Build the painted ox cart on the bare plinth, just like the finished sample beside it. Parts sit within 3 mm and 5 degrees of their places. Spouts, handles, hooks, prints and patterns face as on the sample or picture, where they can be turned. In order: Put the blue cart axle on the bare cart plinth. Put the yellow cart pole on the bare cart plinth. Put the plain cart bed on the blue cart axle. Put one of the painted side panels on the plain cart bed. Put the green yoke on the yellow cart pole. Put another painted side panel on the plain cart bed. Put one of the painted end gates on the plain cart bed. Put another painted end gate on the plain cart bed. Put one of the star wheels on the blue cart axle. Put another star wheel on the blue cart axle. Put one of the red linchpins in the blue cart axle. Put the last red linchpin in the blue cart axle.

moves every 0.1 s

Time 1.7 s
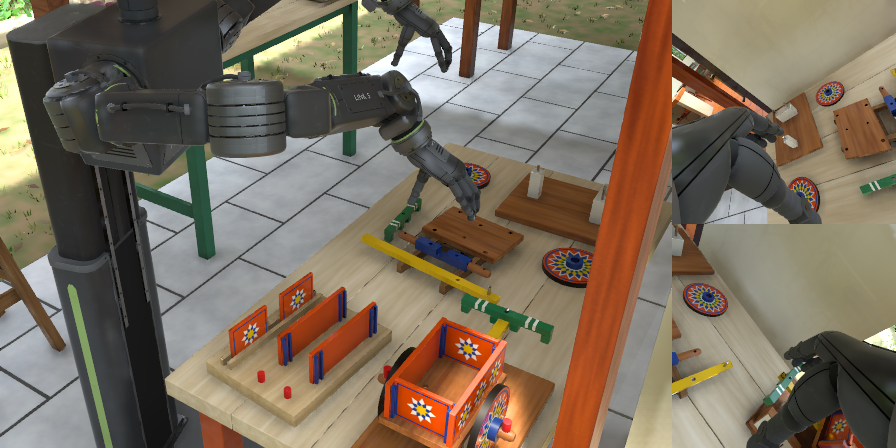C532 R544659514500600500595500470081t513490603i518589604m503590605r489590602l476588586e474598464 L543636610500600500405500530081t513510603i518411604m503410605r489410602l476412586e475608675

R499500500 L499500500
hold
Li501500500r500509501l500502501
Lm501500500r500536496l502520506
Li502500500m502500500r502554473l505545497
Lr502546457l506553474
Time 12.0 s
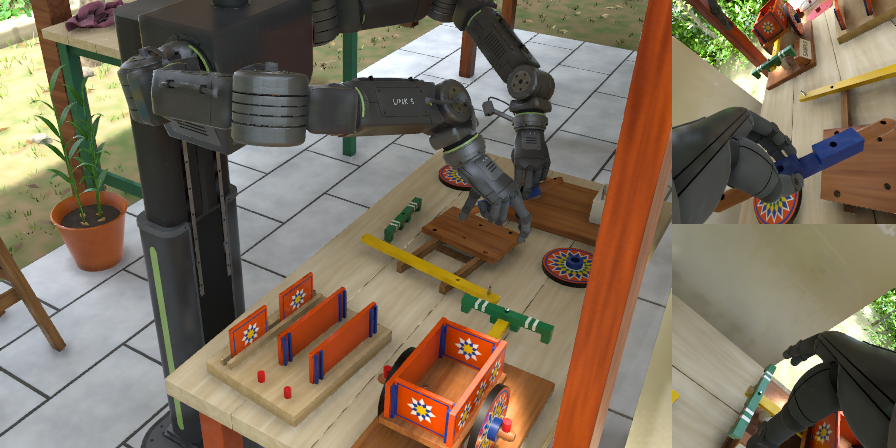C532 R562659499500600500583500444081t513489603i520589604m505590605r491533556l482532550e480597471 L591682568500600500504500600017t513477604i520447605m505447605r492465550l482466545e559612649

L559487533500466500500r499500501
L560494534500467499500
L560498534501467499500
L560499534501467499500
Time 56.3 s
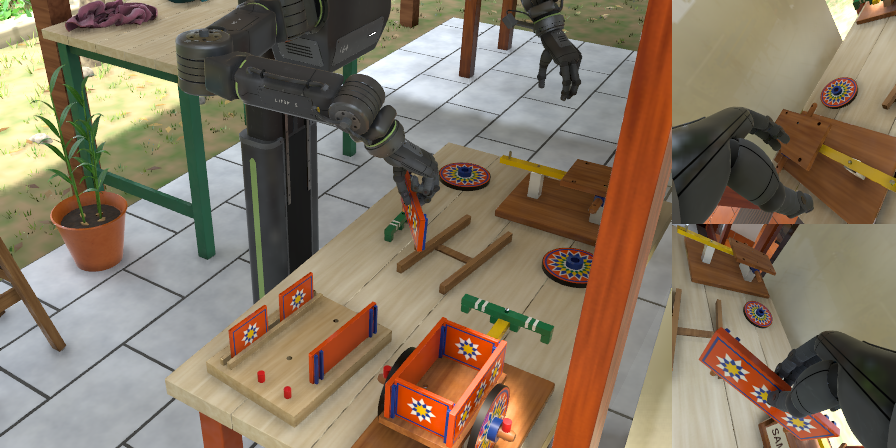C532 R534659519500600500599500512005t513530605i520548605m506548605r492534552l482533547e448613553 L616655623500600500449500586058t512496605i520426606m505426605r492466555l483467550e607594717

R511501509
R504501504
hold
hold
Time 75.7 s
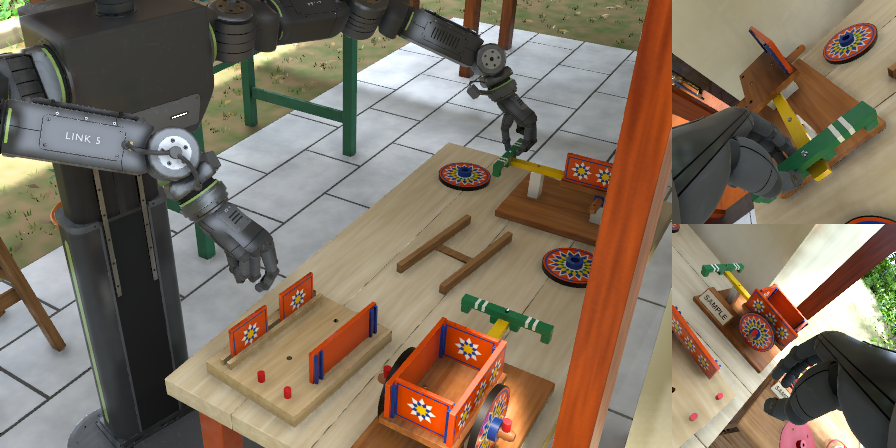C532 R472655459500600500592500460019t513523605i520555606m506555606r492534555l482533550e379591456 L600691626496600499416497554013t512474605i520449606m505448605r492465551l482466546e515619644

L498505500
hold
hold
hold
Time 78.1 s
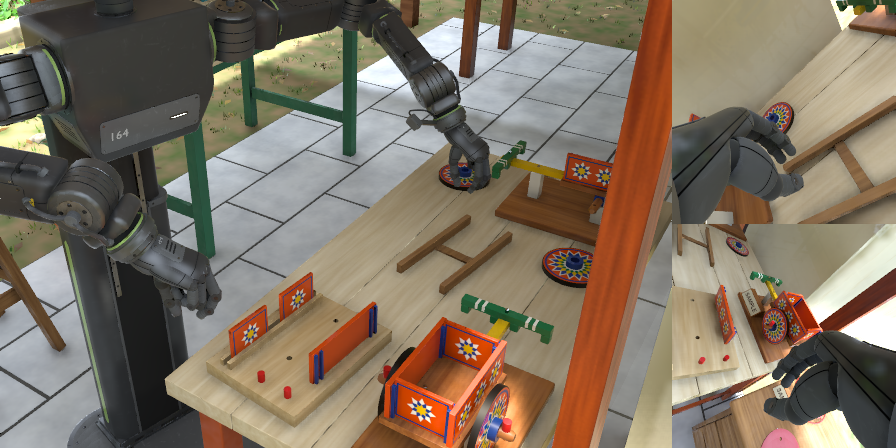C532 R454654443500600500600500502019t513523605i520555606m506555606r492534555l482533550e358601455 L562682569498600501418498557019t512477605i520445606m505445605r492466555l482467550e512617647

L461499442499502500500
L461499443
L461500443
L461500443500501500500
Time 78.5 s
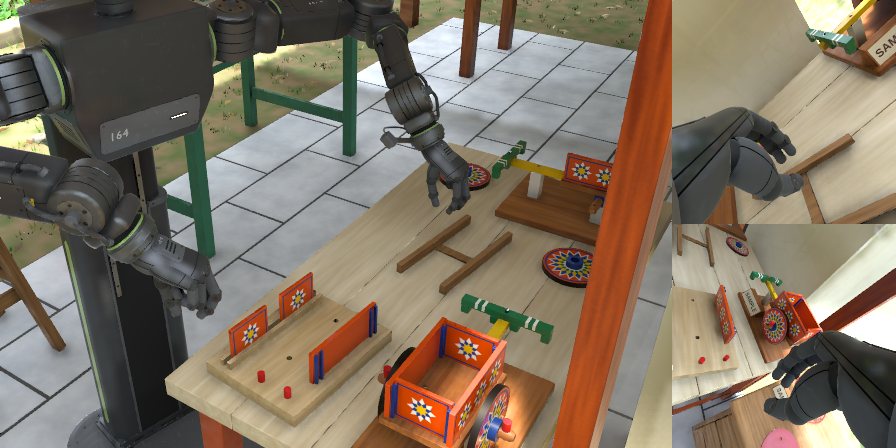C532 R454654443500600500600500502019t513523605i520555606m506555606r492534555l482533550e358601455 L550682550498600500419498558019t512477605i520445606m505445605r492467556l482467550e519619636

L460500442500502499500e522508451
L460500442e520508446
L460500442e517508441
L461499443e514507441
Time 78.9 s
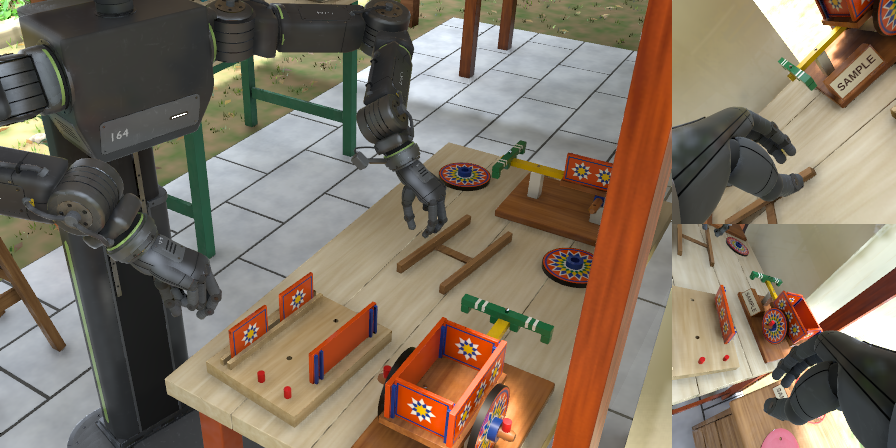C532 R454654443500600500600500502019t513523605i520555606m506555606r492534555l482533550e358601455 L537682531499600500420499560019t512477605i520445606m505445605r492467556l482467550e526622619

L461500443499501500500e509509437
L461499443499502499500e505506434
L461500442e502497433
L460500442500502500500e497485427
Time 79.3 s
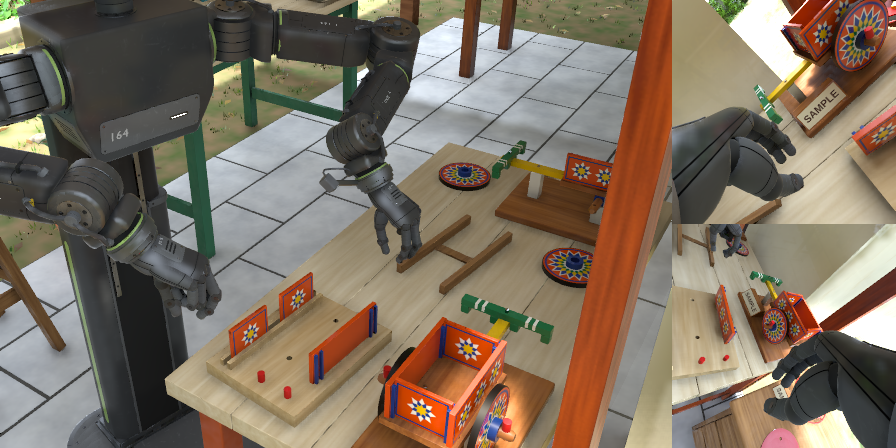C532 R454654443500600500600500502019t513523605i520555606m506555606r492534555l482533550e358601455 L524682511499600500421499561019t512477605i520445606m505445605r492467556l482467550e528624597

L461499442500502500500e491477425
L461500443e485472426
Re500500500 L463502446499501499500e479472429
L466507451499501499500e476482438
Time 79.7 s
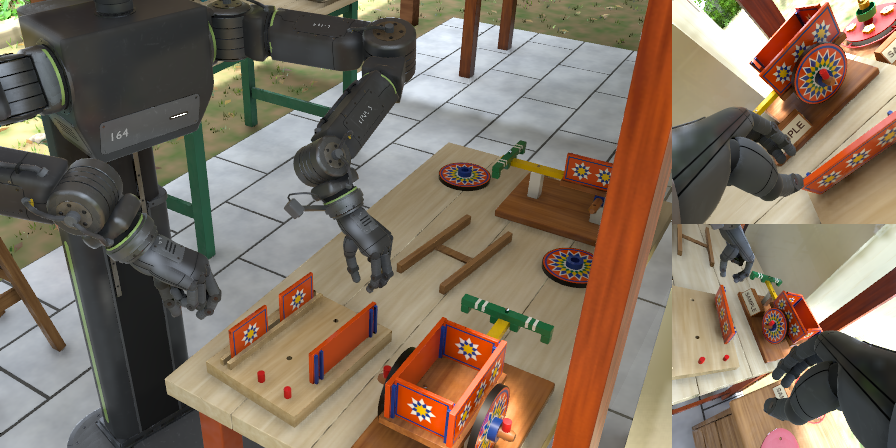C532 R453654443500600500600500502019t513523605i520555606m506555606r492534555l482533550e358601455 L511682492499600500422499562019t512477605i520445606m505445605r492467556l482467550e524616573

L475513464
L485519479
L494516492
hold
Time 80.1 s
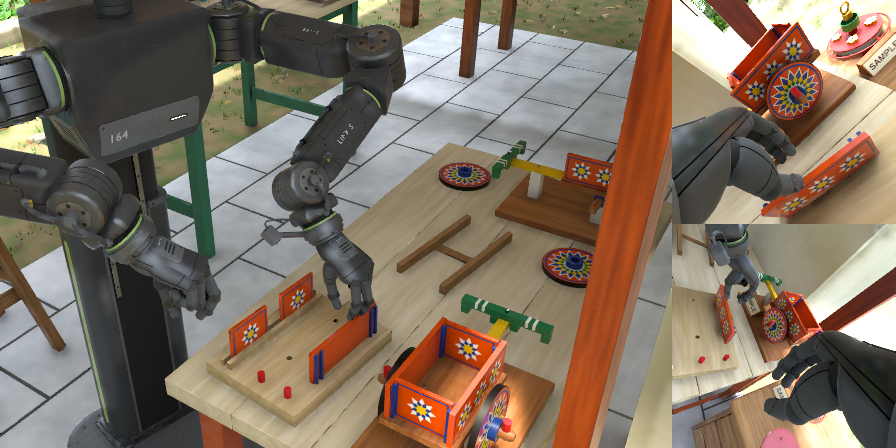C532 R453654443500600500600500502019t513523605i520555606m506555606r492534555l482533550e358601455 L505687482500600500422500563019t512477605i520445606m505445605r492467556l483467550e519616561

L499504501
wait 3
L500500501
hold
R500500502 L501500502
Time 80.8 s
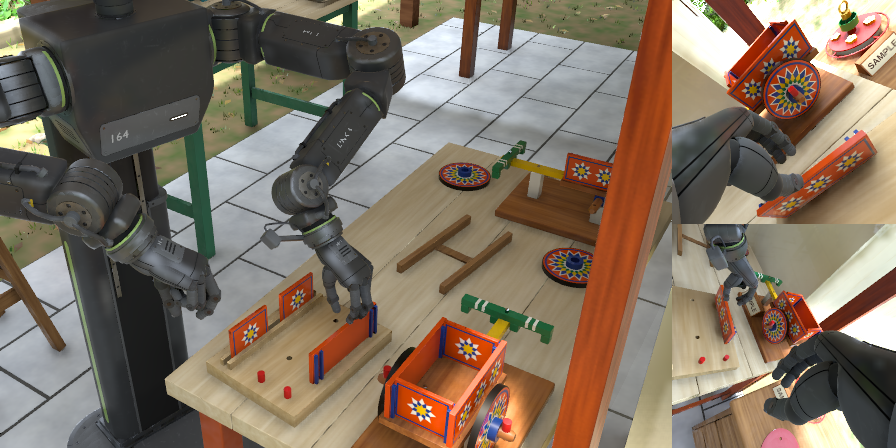C532 R453654443500600500600500502019t513523605i520555606m506555606r492534555l482533550e358601455 L504688482500600500422500563019t512477605i520445606m505445605r492467556l482467550e519617561

hold
hold
hold
hold
L499508502
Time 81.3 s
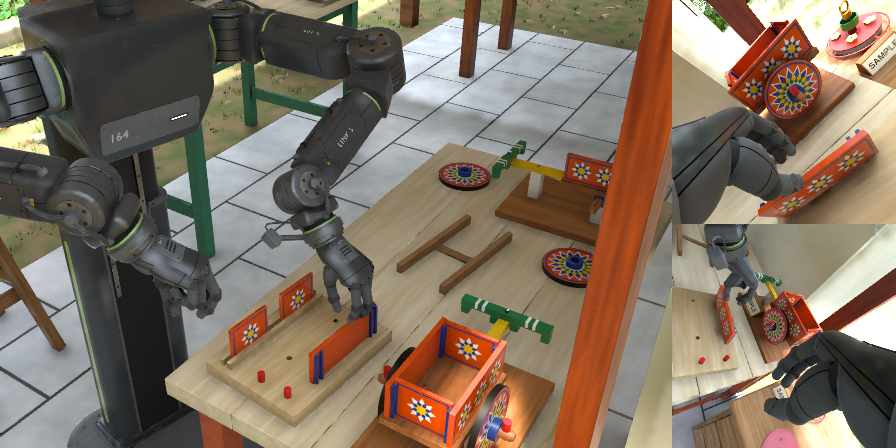C532 R454654443500600500600500502019t513523605i520555606m506555606r492534555l482533550e358601455 L505688482500600500422500563019t512477605i520445606m505445605r492467556l482467550e519617561

R500501501 L498516502
L498523502501501500500
L498525502t500495500i500504500m500503500
L499524502t500493500i500506500m500505500
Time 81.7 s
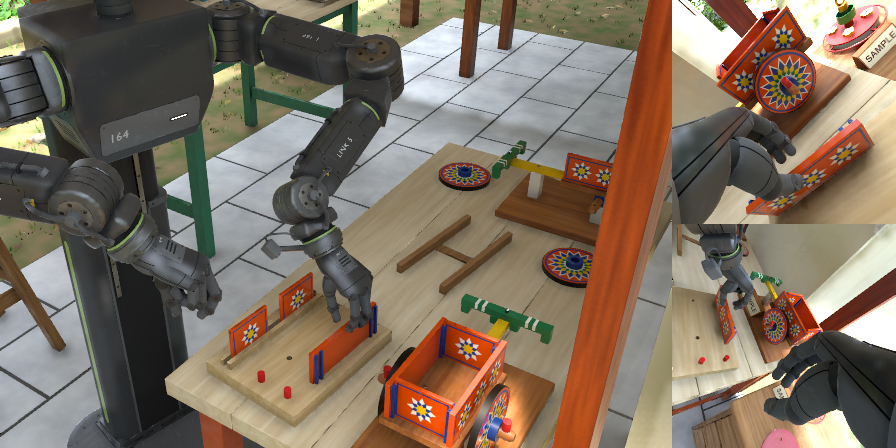C532 R454655443500600500600500502019t513523605i520555606m506555606r492534555l482533550e358601455 L504694483500600501423499563018t512476605i520445606m505445605r492467556l482467550e518620560

L499520502
L500513502t500493500i500506500m500505500
Lt500494500i500506500m500505500
Lt500496500i500506500m500505500
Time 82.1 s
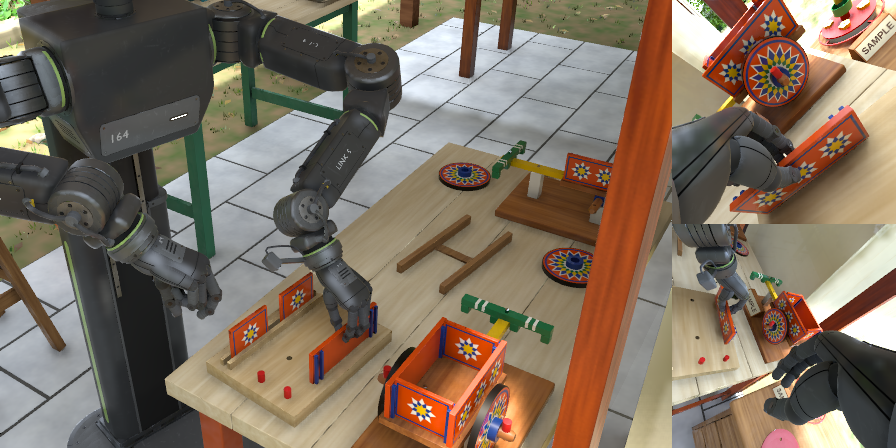C532 R454654443500600500600500502019t513523605i520555606m506555606r492534555l482533550e358601455 L504699483500600501423499563006t512470606i521452606m505451605r492467556l482467550e518624560

Lt500499499i499501499m500505500
Lt501491497i499504498m500501499l500500499
Lt502486495i498506497m500502498r500500498l500500498
L499495501t502485495m500503497e500494499
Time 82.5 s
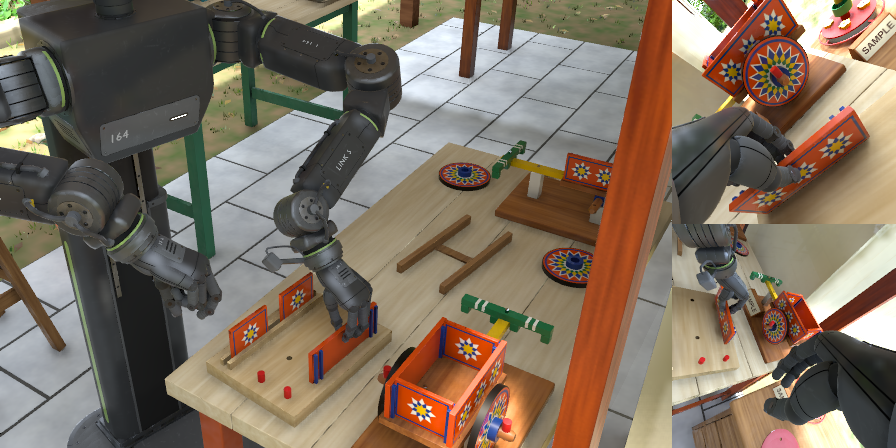C532 R454655443500600500600500502019t513523605i520555606m506555606r492534555l482533550e358601455 L504699483500600501423499563004t512469605i521453606m505452606r492467555l482467550e518624560

L499485501t501488496r500500497l500500498e501489500
L502472504499502499500t501491497i499505498m500503498l500500498e506480508
L508461509499506499500t501492498i499505499m500502499r500500498e511474517
L515453515500511500500r500500498l500500498
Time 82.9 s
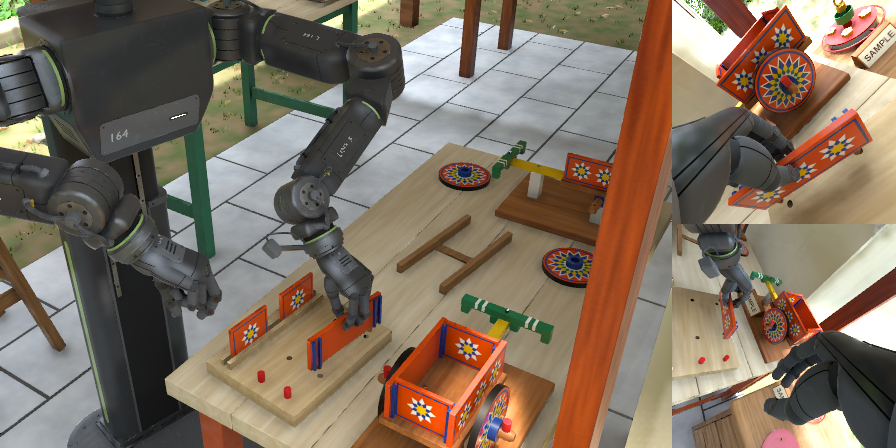C532 R454655443500600500600500503019t513523605i520555606m506555606r492534555l482533550e358601455 L505691484500600500424500565004t512468605i521453606m506451605r492467552l482467547e519618562

L522449521500516500500t501493498i499504499r500499498
L525447525500519500500l500499499
L527447527500520500500r499499500e515469554
L524452525500518500500t501493498l500500501e510473548
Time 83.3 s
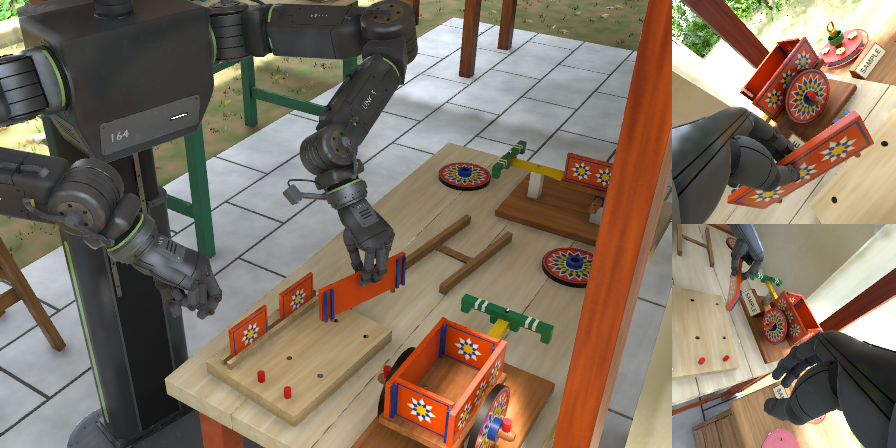C532 R454655443500600500600500503019t513523605i520555606m506555606r492534555l482533550e358601455 L513674491501600500438500579004t512469605i520453606m506451605r492466551l482466546e525608577

L519462520500515500500
L513474513500510500500t502494498r500500501
L507486507
Lm499503499
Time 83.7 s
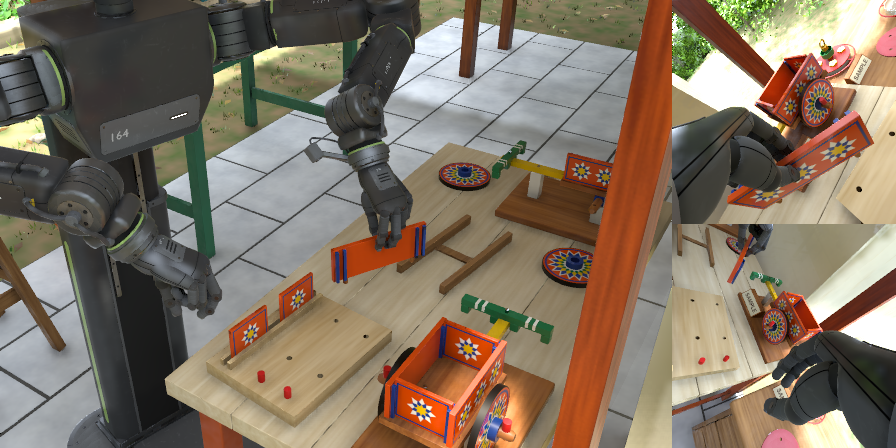C532 R454654443500600500600500502019t513523605i520555606m506555606r492534555l482533550e358601455 L518663496501600500450501586004t512469605i520453606m506451605r492466552l482467547e527603588

Li499503499
hold
Lm500502499
hold
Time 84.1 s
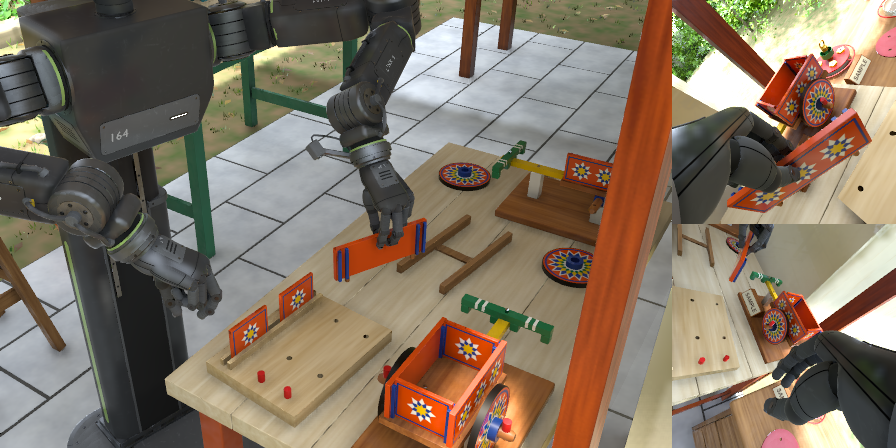C532 R454655443500600500600500503019t513523605i520555606m506555606r492534555l482533550e358601455 L519663496501600500450500587005t512469605i520452606m505451605r492466552l482467547e527602588

hold
L499501501
L499502501
hold
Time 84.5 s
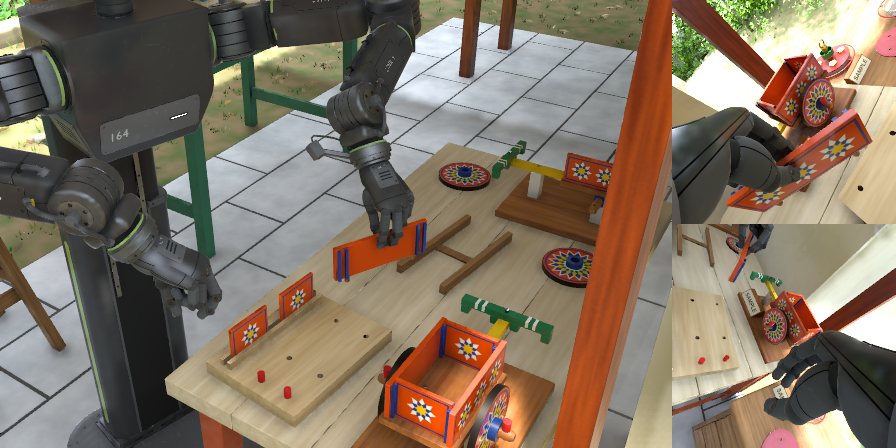C532 R454654443500600500600500502019t513523605i520555606m506555606r492534555l482533550e358601455 L519663496501600500450500586005t512469605i520452606m505451605r492466552l482467547e527603588

L499501501
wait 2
B500502500
B501508500
B501517500
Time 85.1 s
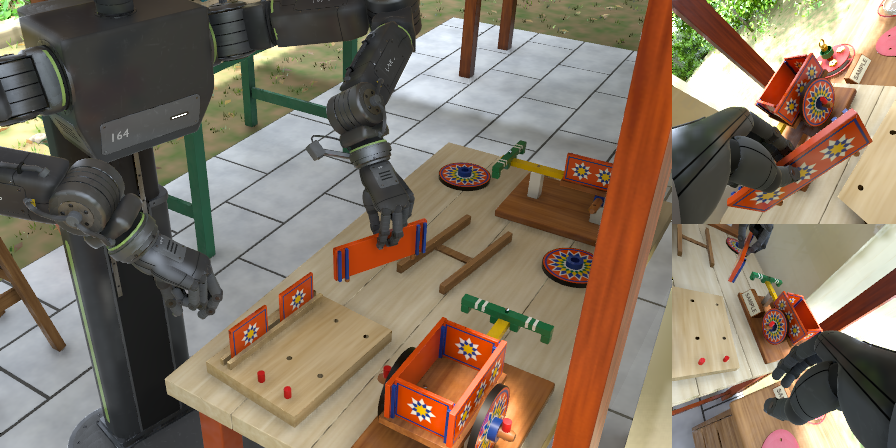C532 R454655444500600501600500503019t513523605i520555606m506555606r492534555l482533550e359601456 L519663497501600500450500586005t512469605i520452606m505451605r492466552l482467547e528603589

B502526500
B502535500
B503543500
B503549500
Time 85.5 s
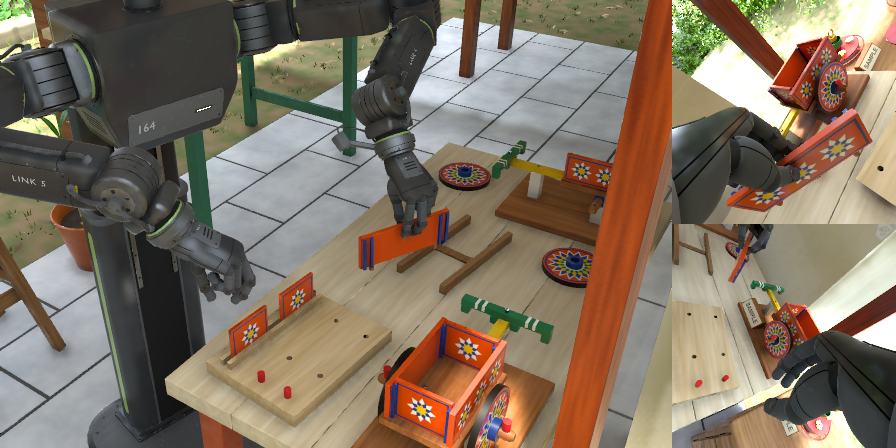C532 R466655452500600500600500502019t513523605i520555606m506555606r492534555l482533550e371601465 L531663506501600500450500586005t512469605i520452606m505451605r492466552l482467547e539603597

B504554501
B504560501
B504564500
B504566500
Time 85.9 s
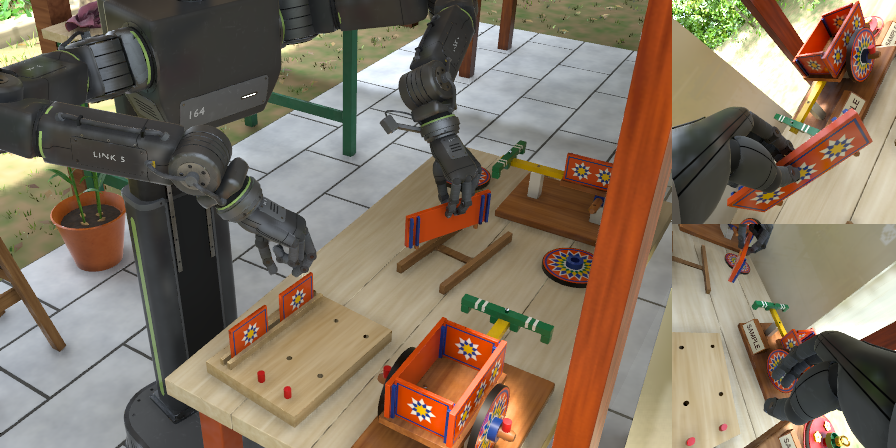C532 R486655468500600500600500503019t513523605i520555606m506555606r492534555l482533550e391601480 L551663521501600500450500586005t512469605i520452606m505451605r492466552l482467547e559603613

B504567500
B505568500
B505567500
B504565501
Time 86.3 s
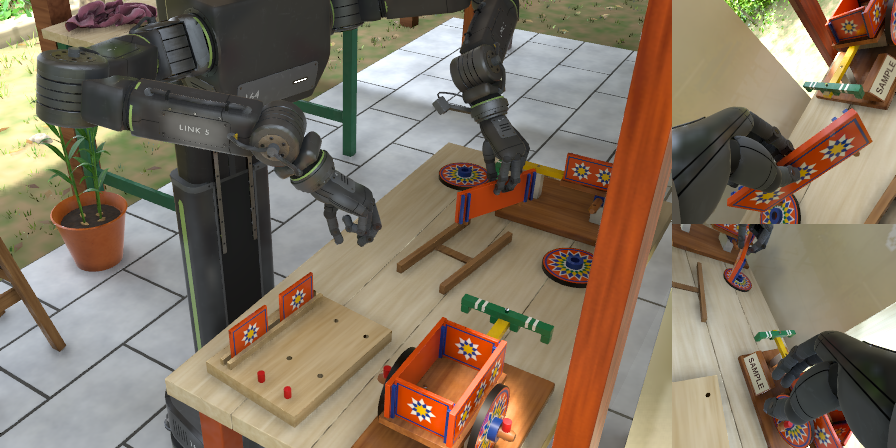C532 R509654486500600500600500503019t513523605i520555606m506555606r492534555l482533550e414601498 L574663539501600500450500586005t512469605i520452606m505451605r492466552l482467547e582603631

B504561501
B504557500
B503551500
B503544500
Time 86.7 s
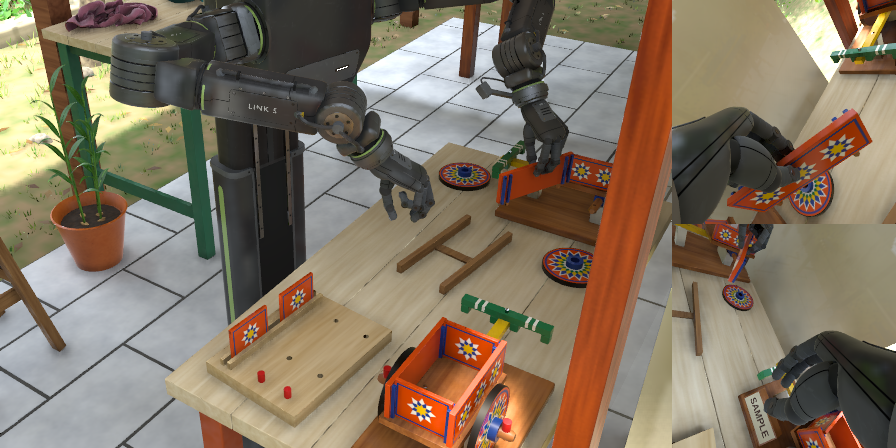C532 R529654502500600500600500503019t513523605i520555606m506555606r492534555l482533550e434601513 L594663555500600500450500586005t512469605i520452606m505451605r492466552l482467547e602603647

B503537500
B502529500
B501520500
B501511500
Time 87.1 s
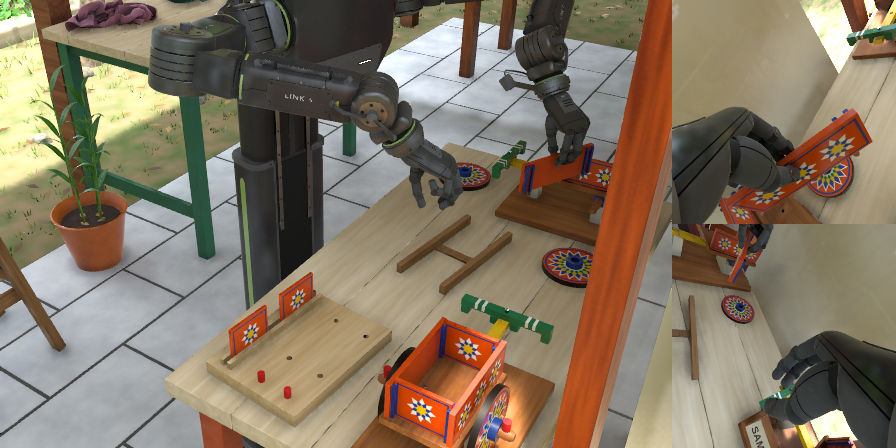C532 R540654510500600500600500503019t513523605i520555606m506555606r492534555l482533550e444601521 L605664563500600500450500586005t512469605i520452606m505451605r492466552l482467547e612603655

Lt500494499
hold
hold
hold
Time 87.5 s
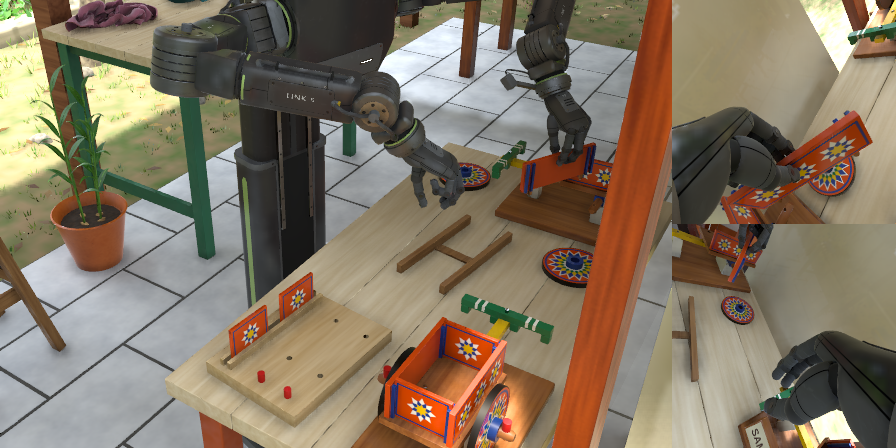C532 R540655510500600500600500503019t513523605i520555606m506555606r492534555l482533550e445601522 L605663563501600500450500586005t512469605i520452606m505451605r492466552l482467547e613603655

hold
hold
hold
hold
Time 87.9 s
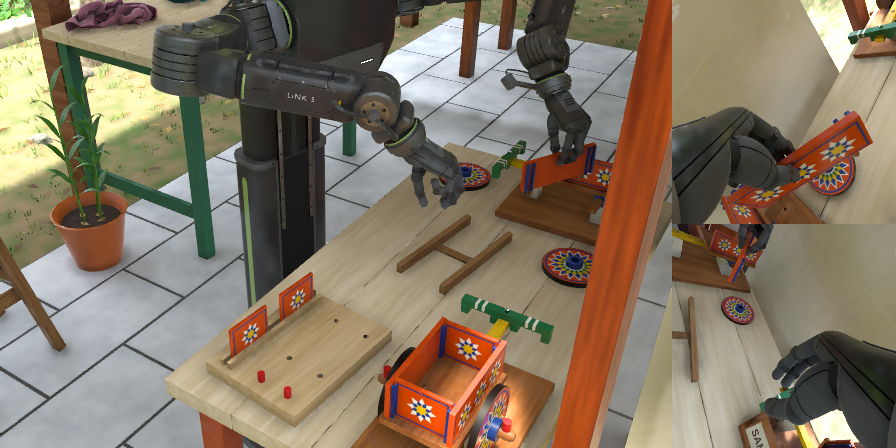C532 R540655510500600500600500503019t513523605i520555606m506555606r492534555l482533550e445601522 L605663563501600500450500586005t512469605i520452606m505451605r492466552l482467547e613603655

L506492507500505500500
L513482514500511500500
L524472523500518501500
L532468530500523501500
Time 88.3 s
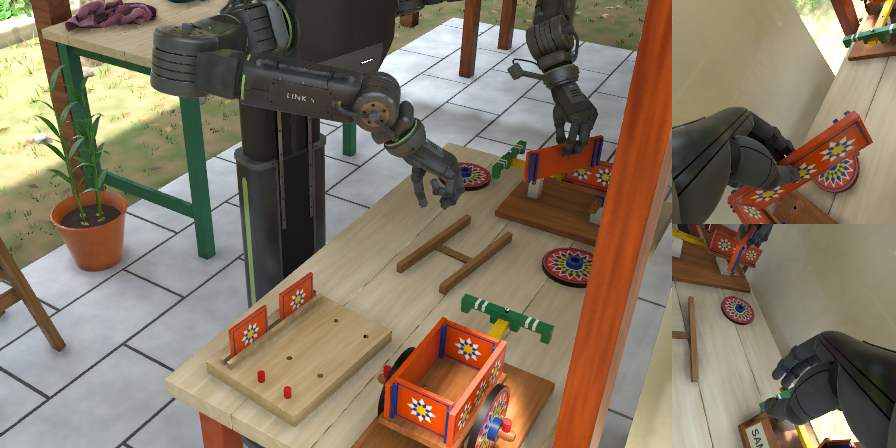C532 R540655510500600500600500503019t513523605i520555606m506555606r492534555l482533550e445601522 L608659567500600500459500591005t512469605i520452606m505451605r492466552l482467547e613602661

L539473536500526501500t502494498
L544481539499528501500
L547490542499528501500
L548496543499528500500
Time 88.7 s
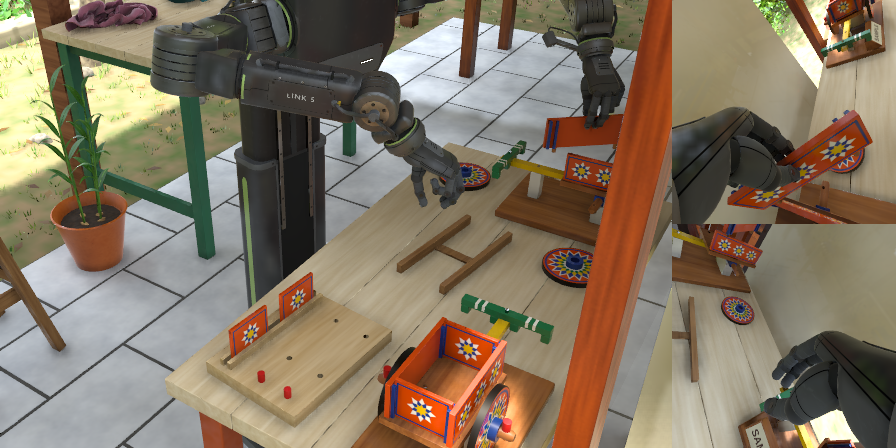C532 R540654510500600500600500503019t513523605i520555606m506555606r492534555l482533550e445601522 L623651579499600500488499599005t512469605i520452606m505451605r492466552l482467547e613604676

L548503543500528500500e498513520
L546510542500528500500e500511508
L542522539500529501500
L537533534500528501500
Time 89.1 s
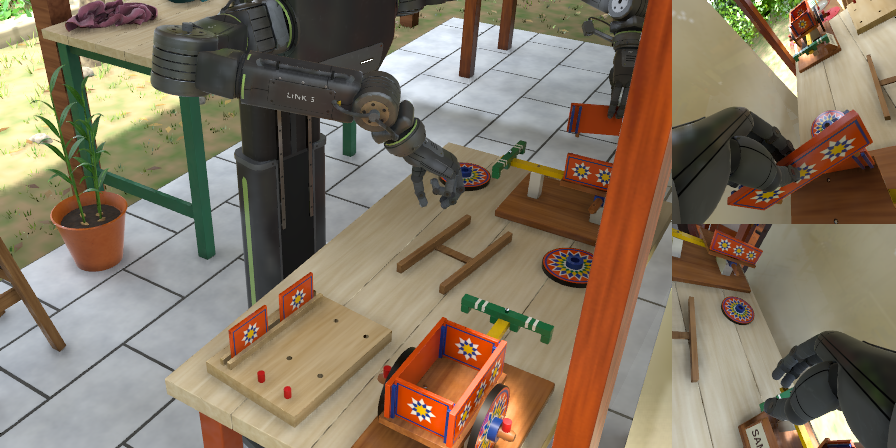C532 R540655510500600500600500503019t513523605i520555606m506555606r492534555l482533550e445601522 L638654593498600501519500598005t512469605i520452606m505451605r492466552l482467547e613609681

L530544527500526500500
L523547521500522500500
L514543514500515499500
L507534508500508499500
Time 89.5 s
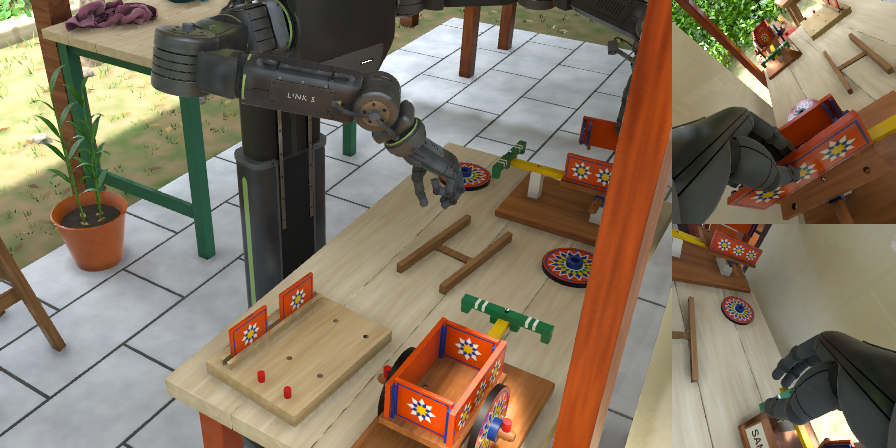C532 R540655510500600500600500503019t513523605i520555606m506555606r492534555l482533550e445601522 L647668600497600501544500590005t512469605i520452606m505451605r492466552l482467547e614616675

L502522504
hold
hold
hold
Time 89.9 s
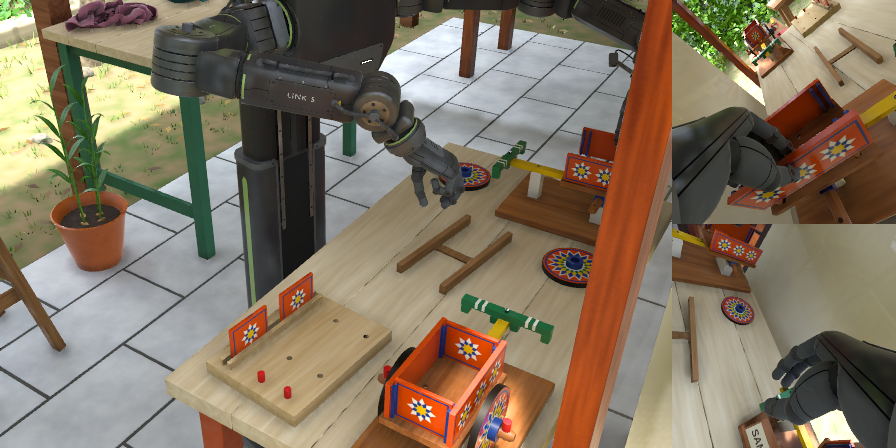C532 R540654510500600500600500503019t513523605i520555606m506555606r492534555l482533550e445601522 L648674601498600501547500589005t512469605i520452606m505451605r492466552l482467547e614618674

hold
hold
hold
L498499500
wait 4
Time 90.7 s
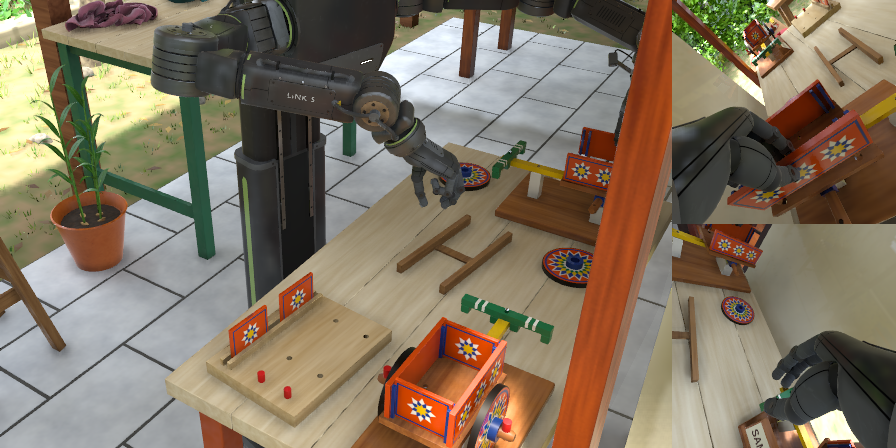C532 R540654510500600500600500503019t513523605i520555606m506555606r492534555l482533550e445601522 L648674601498600501546500589005t512469605i520452606m505451605r492466552l482467547e614618675

L500503501499501501500
L500505501498502501500
L499507501
L499507501
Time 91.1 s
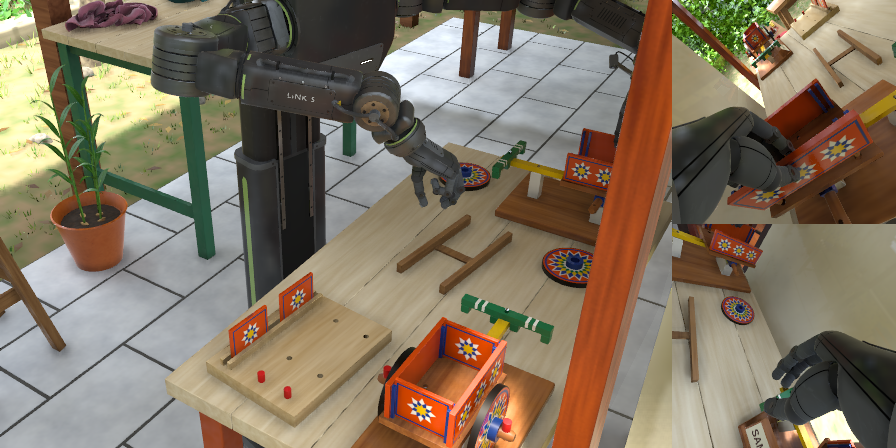C532 R540654510500600500600500503019t513523605i520555606m506555606r492534555l482533550e445601522 L648675601497600500548501588005t512469605i520452606m505451605r492466552l482467547e614619674

L499507501
L499506501
L499506500
L499506500
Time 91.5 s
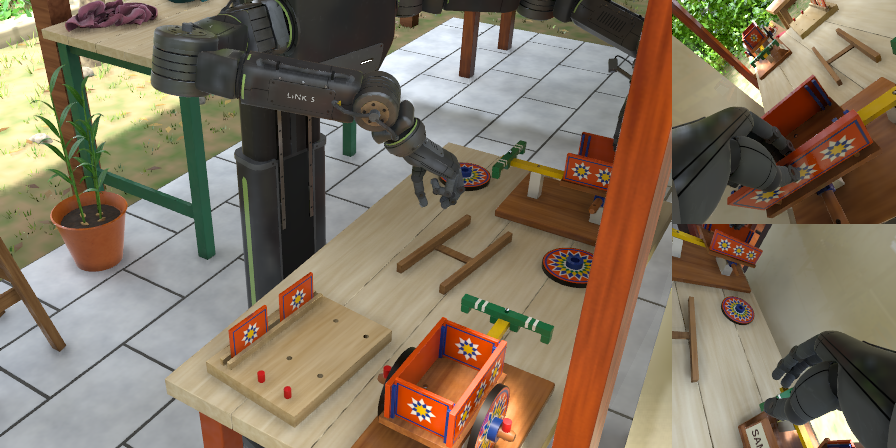C532 R540654510500600500600500503019t513523605i520555606m506555606r492534555l482533550e445601522 L648677601497600500548502588005t512469605i520452606m505451605r492466552l482467547e614620674

L499506500
L499506501
L499505501
hold
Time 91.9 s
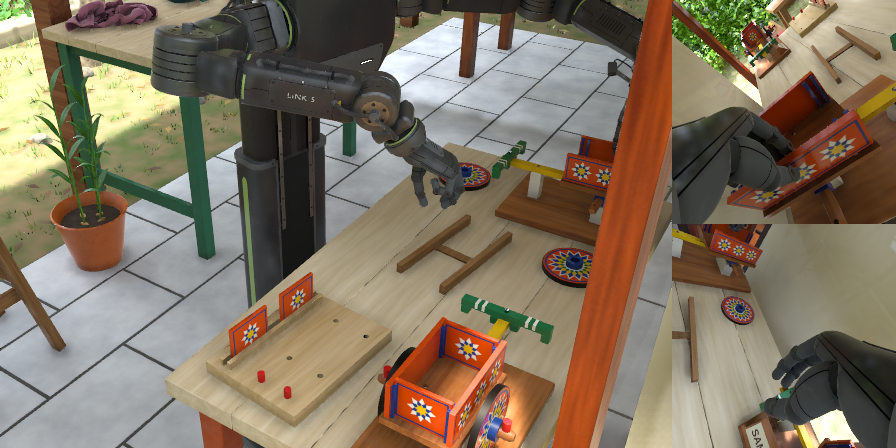C532 R540654510500600500600500503019t513523605i520555606m506555606r492534555l482533550e445601522 L648679601497600500548502588004t512469605i520452606m505451605r492466552l482467547e614621673

hold
L499500501
hold
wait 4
R488500496500503500500 Lt501496499i500503499
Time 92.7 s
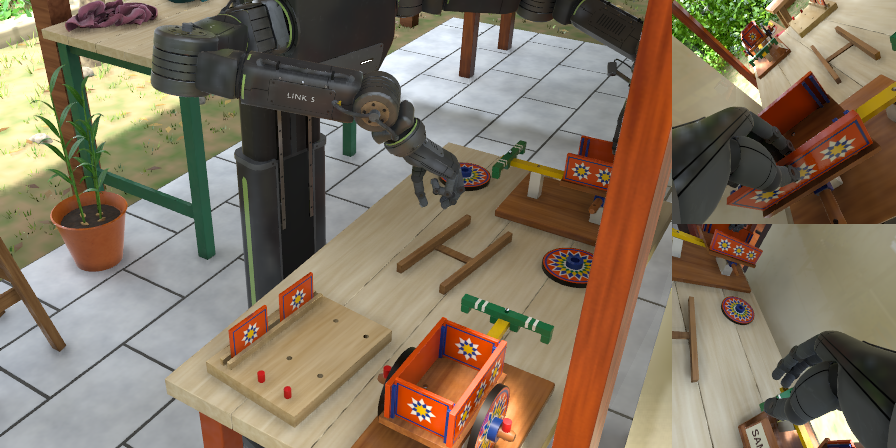C532 R540654510500600500600500503019t513523605i520555606m506555606r492534555l482533550e445601522 L648679601497600500548502588005t512469605i520452606m505451605r492466552l482467547e614621674

R475500492500506500500 L499499500t500499500i500501500m500501500
R458501486500510500500 Lt500501500i500499500m500499500
R447501482500512500500 L499496500t500501500i499498500m500498500
R440501479500514500500 L499487501t500502500i500498500m500498500
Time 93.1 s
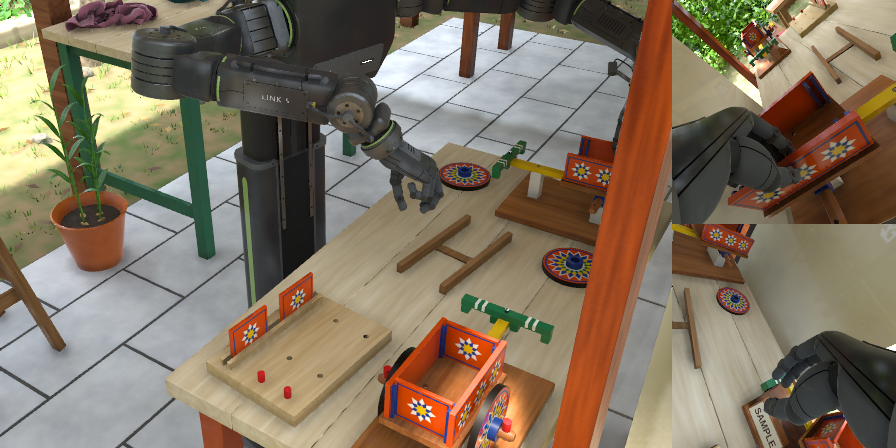C532 R529654506500600500600500493019t513523605i520555606m506555606r492534555l482533550e434603524 L648678601497600500548502588007t512471605i520451606m505450605r492466552l482467547e614620674

R437501478500515500500 L497478499500499500500t500499500i500501500m500501500
R437501478500516500500 L488475492499494501500t500502500i500498500m500498500
R437501478500516501500 L476476482499487502500t501506499i500494499m500494500r500500502l500500501
R438501478500515501500 L463485471499480503500t501505499i500494499m500495500
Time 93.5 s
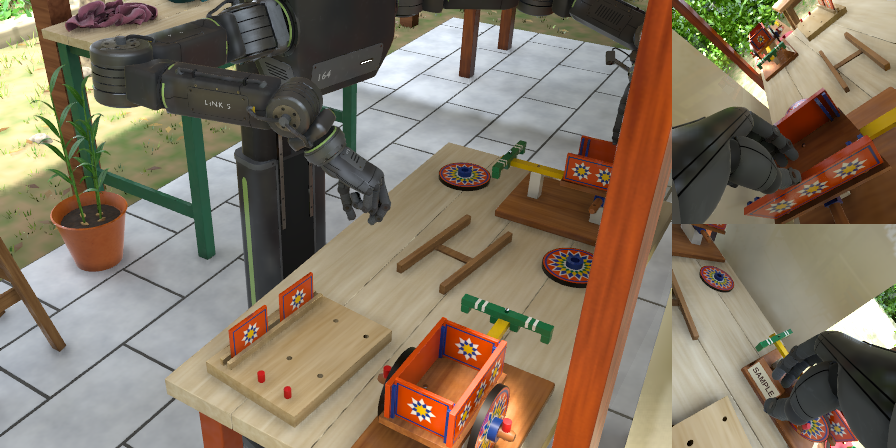C532 R509654499501600500597499476019t513523605i520555606m506555606r492534555l482533550e417610532 L645671599496600499543502590011t512472605i520450606m505448605r492466552l482467547e614618676

R442501479500514501500 L453493463499474504500m500498500l500500501e499490512
R452501483500511500500e479511516 L447500459498471505500i500499500r500500502l500500501e499489505
R464501487500509500500e481512516 L445502457498470505500l500500501
R478501493 L444503456498469505500l500500501
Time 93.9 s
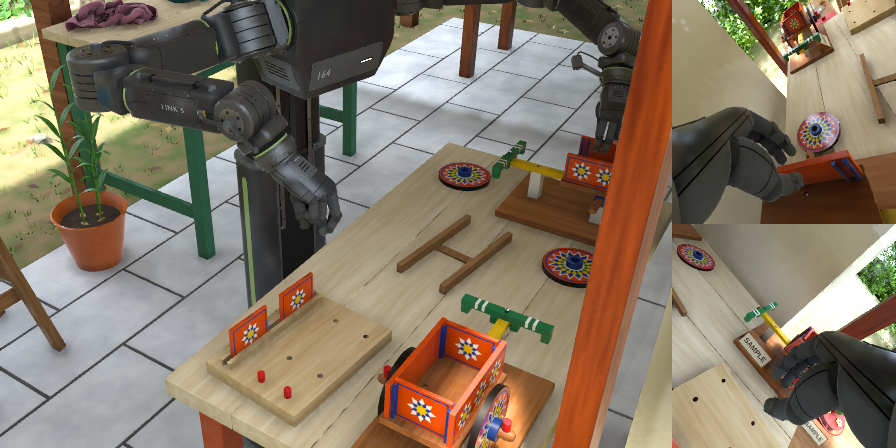C532 R492655492501600500593500462019t513523605i520555606m506555606r492534555l482533550e407614539 L629669586492600497513504599017t513476604i520446605m505446605r492466554l482467548e614614678

L444503456498469505500r500500501e502482478
L443502456497469505500l501500501
L443502457497470505500
L443502457497470505500
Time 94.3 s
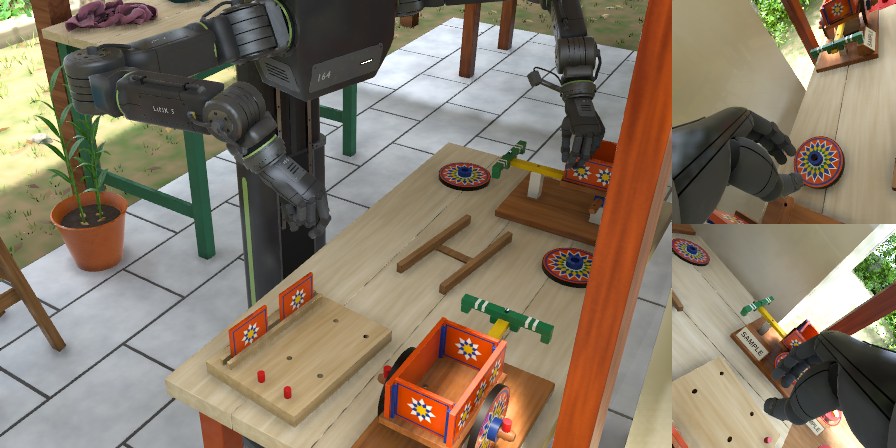C532 R489655491501600500592500460019t513523605i520555606m506555606r492534555l482533550e406616541 L610670571489599493478505597017t513476604i520446605m505446605r492466555l482467549e614609669

L444502457497469505500
L446501457497469505500
L449501459497470504500e490506438
L458501466498475503500
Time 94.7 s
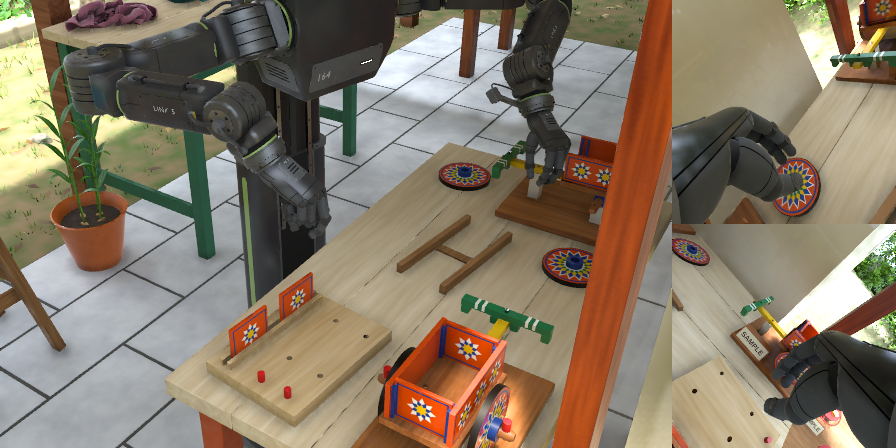C532 R489655491500600500592500460019t513523605i520555606m506555606r492534555l482533550e406616541 L592671556488598487446504584017t513476604i520446605m505446605r492466555l482467550e613611650

L468501475498481502500
L480500486
L490500495499495501500
hold
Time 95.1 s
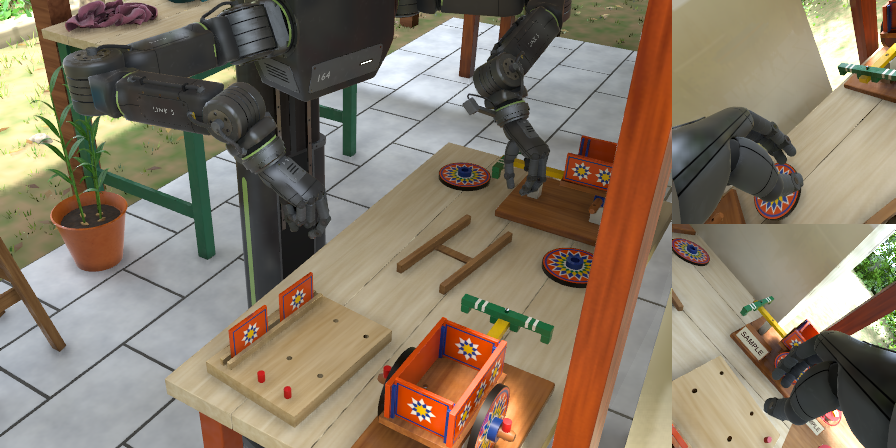C532 R489655491500600500592500460019t513523605i520555606m506555606r492534555l482533550e406616541 L584671550488598484433504574017t513476604i520446605m505446605r492466555l482467550e610612639

L500501501
hold
hold
hold
hold
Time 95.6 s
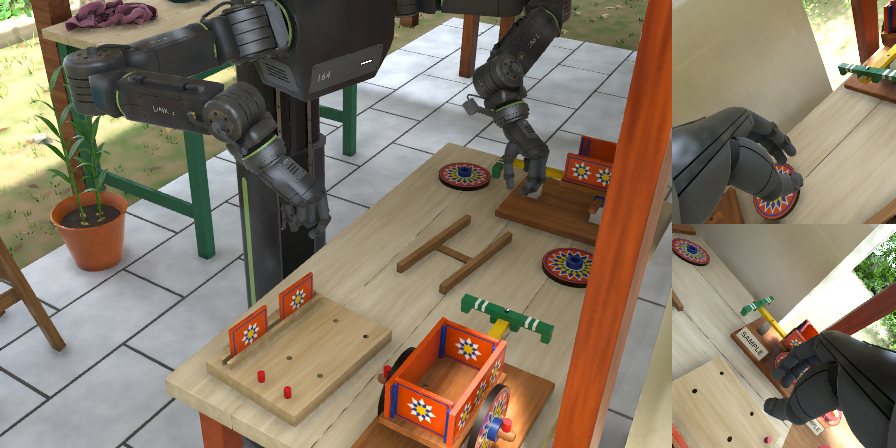C532 R489655491500600500592500460019t513523605i520555606m506555606r492534555l482533550e406616541 L584671549488598484432504574017t513476604i520446605m505446605r492466555l482467550e610612639

L501501502
hold
hold
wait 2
B497493494
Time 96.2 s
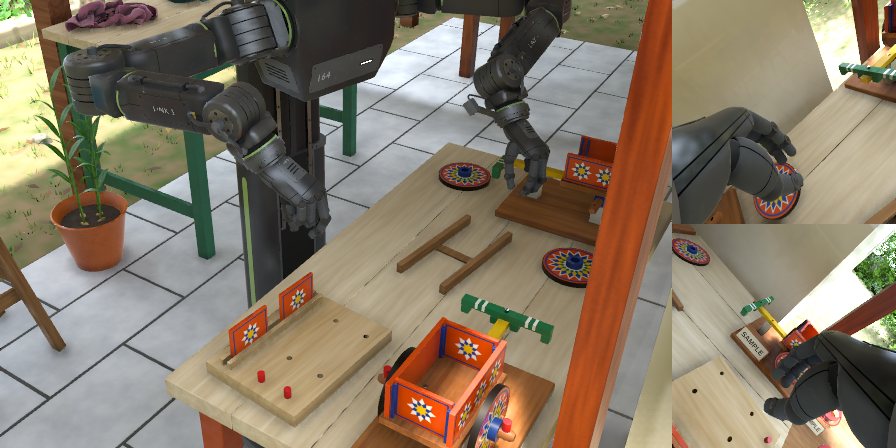C532 R489655491500600500592500460019t513523605i520555606m506555606r492534555l482533550e406616541 L584671550488598484432504574017t513476604i520446605m505446605r492466555l482467550e610612639

B491481483
R496501500500500500500 B483468471
B478458461
B474451455
